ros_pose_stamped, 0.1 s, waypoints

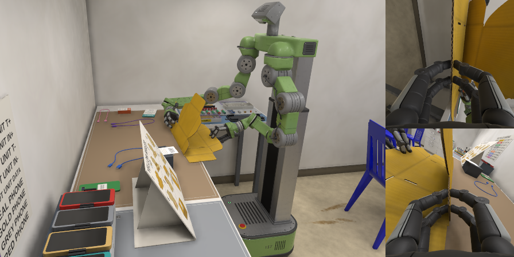R 538 -153 840, -1 97 -25, 88 12 45, 0, tips 18 -7 143, 18 6 143, -18 6 143, -18 -7 144. L 334 20 817, 93 -1 -37, 37 0 93, 0, tips 19 11 145, 18 -1 144, -18 -1 143, -18 12 145. Base. Camera 780 1527 1464, -20 -91 -35, -98 20 3
right_pose: {position: {x: 0.5378, y: -0.1531, z: 0.8402}, orientation: {x: -0.407, y: -0.678, z: -0.523, w: 0.319}}
right_gripper: {position: 0.0000}
right_thumb: {thumb_x: 0.0182, thumb_y: -0.0071, thumb_z: 0.1432}
right_index: {index_x: 0.0184, index_y: 0.0057, index_z: 0.1427}
right_middle: {middle_x: -0.0184, middle_y: 0.0059, middle_z: 0.1434}
right_ring: {ring_x: -0.0184, ring_y: -0.0068, ring_z: 0.1441}
left_pose: {position: {x: 0.3341, y: 0.0201, z: 0.8169}, orientation: {x: 0.588, y: 0.584, z: 0.392, w: 0.399}}
left_gripper: {position: 0.0000}
left_thumb: {thumb_x: 0.0187, thumb_y: 0.0113, thumb_z: 0.1445}
left_index: {index_x: 0.0184, index_y: -0.0013, index_z: 0.1440}
left_middle: {middle_x: -0.0184, middle_y: -0.0009, middle_z: 0.1432}
left_ring: {ring_x: -0.0184, ring_y: 0.0120, ring_z: 0.1452}
base: {forward: 0.0000, left: 0.0000, turn_left: 0.000}

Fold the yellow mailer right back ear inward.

right_pose: {position: {x: 0.5388, y: -0.1530, z: 0.8408}, orientation: {x: -0.445, y: -0.653, z: -0.516, w: 0.331}}
right_thumb: {thumb_x: 0.0181, thumb_y: 0.0081, thumb_z: 0.1351}
right_index: {index_x: 0.0184, index_y: -0.0165, index_z: 0.1309}
right_middle: {middle_x: -0.0184, middle_y: -0.0177, middle_z: 0.1295}
right_ring: {ring_x: -0.0184, ring_y: 0.0253, ring_z: 0.1204}
left_pose: {position: {x: 0.3339, y: 0.0202, z: 0.8168}, orientation: {x: 0.588, y: 0.581, z: 0.395, w: 0.401}}
left_thumb: {thumb_x: 0.0185, thumb_y: -0.0093, thumb_z: 0.1330}
left_index: {index_x: 0.0184, index_y: 0.0286, index_z: 0.1223}
left_middle: {middle_x: -0.0184, middle_y: 0.0255, middle_z: 0.1238}
left_ring: {ring_x: -0.0184, ring_y: -0.0169, ring_z: 0.1293}
base: {forward: 0.0002, left: -0.0001, turn_left: 0.000}
